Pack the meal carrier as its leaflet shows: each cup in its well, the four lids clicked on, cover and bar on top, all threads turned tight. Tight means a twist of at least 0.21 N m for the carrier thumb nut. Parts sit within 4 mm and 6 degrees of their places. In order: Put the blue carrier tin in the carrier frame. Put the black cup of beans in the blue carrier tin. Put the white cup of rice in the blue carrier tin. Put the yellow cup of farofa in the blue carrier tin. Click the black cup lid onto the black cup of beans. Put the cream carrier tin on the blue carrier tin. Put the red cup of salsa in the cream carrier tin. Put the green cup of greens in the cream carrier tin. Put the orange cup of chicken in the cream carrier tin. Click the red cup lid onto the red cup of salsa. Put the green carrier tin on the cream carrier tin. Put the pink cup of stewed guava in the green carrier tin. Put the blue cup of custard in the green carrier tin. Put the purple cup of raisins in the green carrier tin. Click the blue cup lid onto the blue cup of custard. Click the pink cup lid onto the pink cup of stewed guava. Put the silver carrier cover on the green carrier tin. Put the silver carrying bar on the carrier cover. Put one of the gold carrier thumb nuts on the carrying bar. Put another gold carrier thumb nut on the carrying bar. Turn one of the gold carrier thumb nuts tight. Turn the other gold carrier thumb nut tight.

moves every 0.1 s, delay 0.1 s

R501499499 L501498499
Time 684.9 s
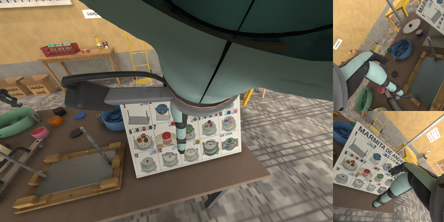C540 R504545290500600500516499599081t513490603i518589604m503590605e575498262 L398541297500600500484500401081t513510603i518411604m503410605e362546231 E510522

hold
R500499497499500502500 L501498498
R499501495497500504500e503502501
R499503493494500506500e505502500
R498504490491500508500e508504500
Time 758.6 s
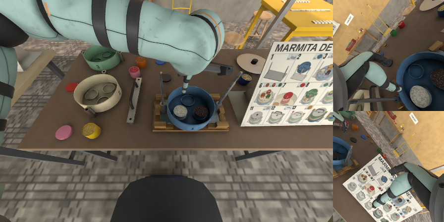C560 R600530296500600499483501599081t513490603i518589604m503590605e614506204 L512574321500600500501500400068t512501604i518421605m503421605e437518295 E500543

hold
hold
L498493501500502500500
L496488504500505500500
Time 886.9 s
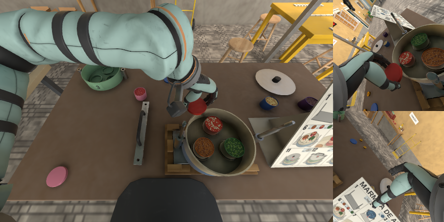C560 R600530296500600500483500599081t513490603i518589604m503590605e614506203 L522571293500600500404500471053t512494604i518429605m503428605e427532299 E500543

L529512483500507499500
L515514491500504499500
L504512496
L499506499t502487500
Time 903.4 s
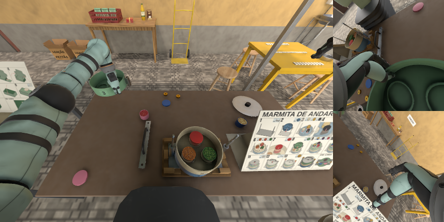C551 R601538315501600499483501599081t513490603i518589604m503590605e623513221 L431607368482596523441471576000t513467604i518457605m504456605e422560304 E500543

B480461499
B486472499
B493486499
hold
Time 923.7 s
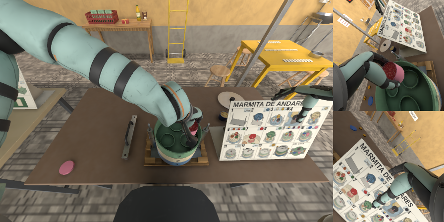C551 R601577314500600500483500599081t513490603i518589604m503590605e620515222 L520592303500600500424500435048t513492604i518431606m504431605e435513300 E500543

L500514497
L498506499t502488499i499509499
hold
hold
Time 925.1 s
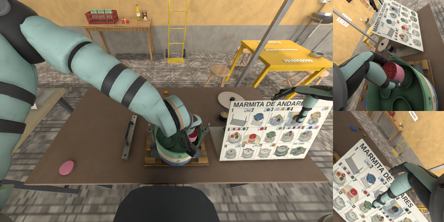C551 R601577314500600500483500599081t513490603i518589604m503590605e620515222 L520598302500600500424500435048t514492605i518431605m503431605e438519303 E500543

L497515498
L498518499
L498515499e506513504
L499511499e505507503
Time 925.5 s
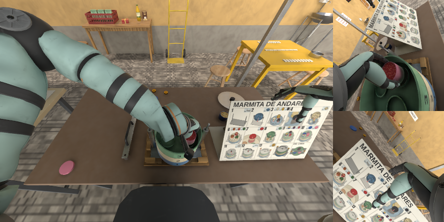C551 R601577314500600500483500599081t513490603i518589604m503590605e620515222 L520604301500600500424500435048t513492604i518431605m503431605e439524305 E500543

L499507499e503507502
L499505499
L499503499
hold
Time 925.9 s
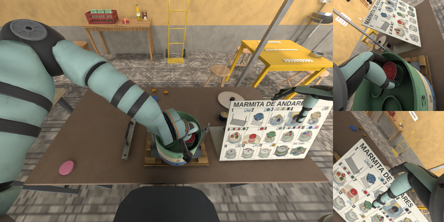C551 R601577314500600500483500599081t513490603i518589604m503590605e620515222 L520609301500600500424500435048t512492604i518431605m503431605e440527306 E500543

hold
R499493498 Lt501491500i500507500
R499486498 L499498498t500497500i500502500m500501500
R499477499 L498493498t500501500i500499500m500499500
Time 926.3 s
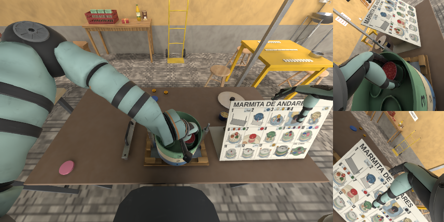C551 R601576314500600500483500599081t513490603i518589604m503590605e620514221 L520609301500600500424500435048t512492605i518431605m503431605e440527306 E500543

R499471499 L498487499t500501500i500499500m500499500
R498475498 L499476499t500502500i500498500m500498500
R498483498 L499465499t500502500i500498500m500497500
R499491499 L499457499t500506500i500494500m500494500
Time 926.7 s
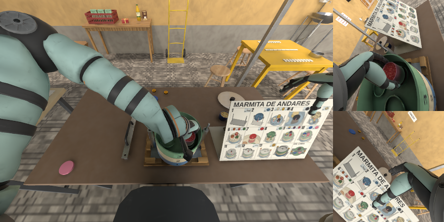C551 R601566314500600500483500599081t513490603i518589604m503590605e619513219 L519603301500600500424500435052t512494605i518429606m503429605e439523304 E500543

L499453499t500507500i500492500m500492500
L500451499
L500451499
L499455499
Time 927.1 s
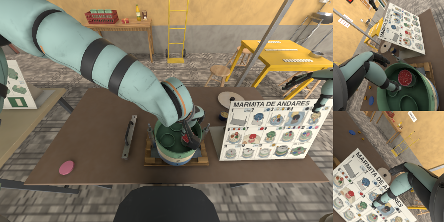C551 R601565314500600500483500599081t513490603i518589604m503590605e619514219 L519584301500600500424500435066t512500605i518421606m503422605e434508297 E500543

L499461498
L499472499
L499483499
L499492500
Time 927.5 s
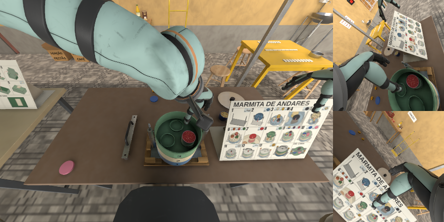C551 R601565314500600500483500599081t513490603i518589604m503590605e619514220 L520567301500600500424500435068t512501605i518421606m503421605e431500290 E500543

hold
hold
hold
hold
B500499500
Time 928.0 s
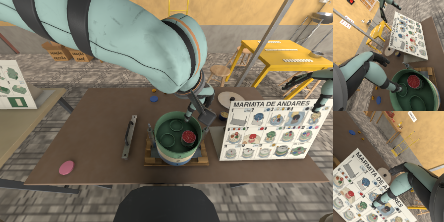C551 R601565314500600500483500599081t513490603i518589604m503590605e619514219 L520566301500600500424500435068t512501605i518421606m503421605e430499289 E500543

B501494500
B502485500
B504475501
B506465501
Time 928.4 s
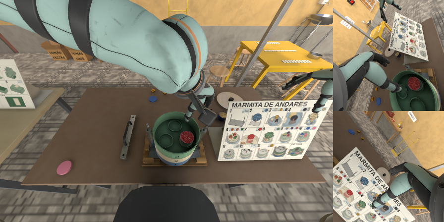C551 R601564314501600500483500599081t513490603i518589604m503590605e620514220 L520566301501600500424501435068t512501605i518421606m503421605e431499290 E500543

B508457501
L504499499 B509449501
B510443501
B510439502
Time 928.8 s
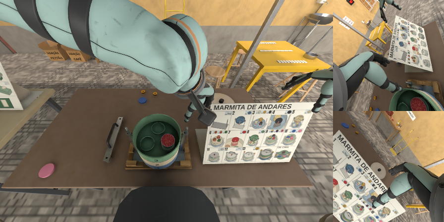C551 R601565314500600500483500599081t513490603i518589604m503590605e616514219 L520566301500600500424500435068t512501605i518421606m503421605e428499289 E500543

B511436502
B511434501
B511435501
B511438502
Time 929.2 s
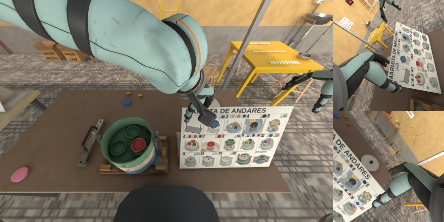C551 R601565314500600500483500599081t513490603i518589604m503590605e615514219 L520566301500600500424500435068t512501605i518421606m503421605e427499289 E500543

B510443502
B508448501
B507455501
B506464501
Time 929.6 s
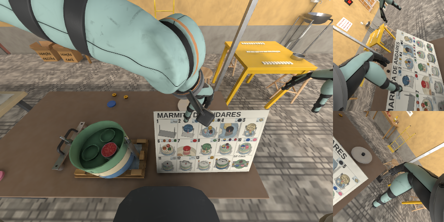C551 R600565314500600500483500599081t513490603i518589604m503590605e615513219 L519566301500600500424500435068t512501605i518421606m503421605e426499289 E500543

B505474500
B503484500
hold
hold
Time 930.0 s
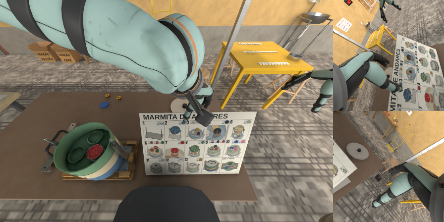C551 R600565314500600500483500599081t513490603i518589604m503590605e617513219 L518566301500600500424500435068t512501605i518421606m503421605e427499289 E500543

hold
hold
hold
hold
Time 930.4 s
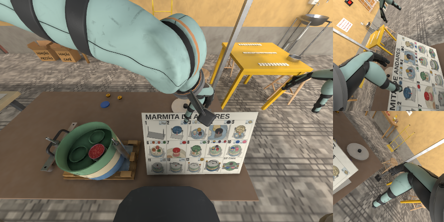C551 R601564314500600500483500599081t513490603i518589604m503590605e620513220 L520566301500600500424500435068t512501605i518421606m503421605e431499290 E500543

hold
hold
L497497499
L498493501500502500500
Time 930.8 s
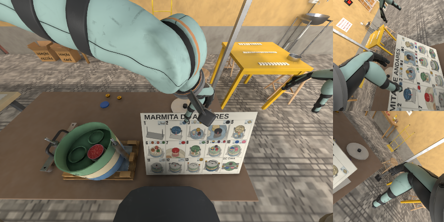C551 R601565314500600500483500599081t513490603i518589604m503590605e619513219 L519566301500600500424500435068t512501605i518421606m503421605e430499289 E500543

L498490504500505500500
L496495515500508500500
L494502526500511500500
L492509532500514500500
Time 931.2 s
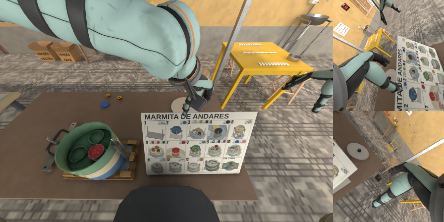C551 R601565314500600500483500599081t513490603i518589604m503590605e619514220 L519564307500600500418500443068t512501605i518421606m503421605e427502291 E500543

L492516534500516500500
L492521536501516499500
L491525537501515499500
L491528537501515500500
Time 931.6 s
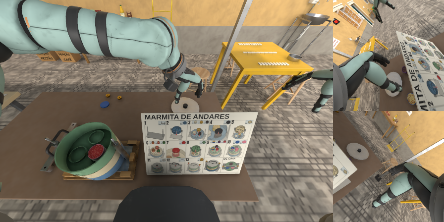C551 R601565314500600500483500599081t513490603i518589604m503590605e619513219 L516572322500600500407500463068t512501605i518421606m503421605e422518300 E500543

L490529536501516500500
L489532533501516500500
L489534528501516500500
L488538522501516500500
